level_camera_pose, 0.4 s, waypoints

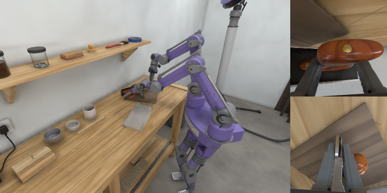R 72 660 1380, -14 98 -11, 65 0 -76, 14. L -130 680 1174, -60 65 47, -61 0 -79, 50. Camera 735, 1 51 86, 100 -3 0
R518665595486598489565500424014 L467670544440565547439500421050

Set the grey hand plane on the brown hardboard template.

R521669604487599489565500424000 L470674552439564546439500420040
